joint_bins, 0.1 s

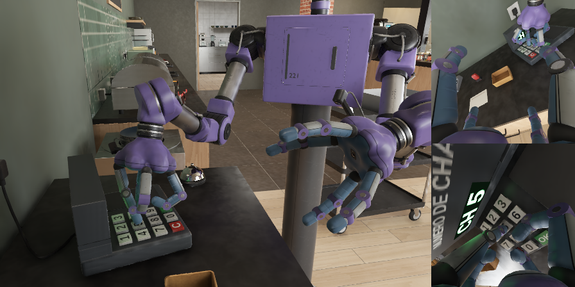R joints 39 6 81 47 -123 -82, 752 -311 963, 35 -2 -94, -52 83 -21, 14, tips 0 0 179, 34 0 132, 0 34 132, -34 0 132. L joints 31 -2 92 79 -94 85, 742 34 1102, 49 -78 -39, -78 -59 21, 195, tips 0 110 179, 110 0 179, 0 -110 179, -110 0 179. Camera 1302 70 1357, -89 -32 -32, -34 94 0

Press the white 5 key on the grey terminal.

128 128 127 127 130 127 19 128 128 128 128 128 128 128 128 128 128 128 128 128 128 128 128 128 128 255 128 128 128 128 128 128 128 128 128 128 128 128
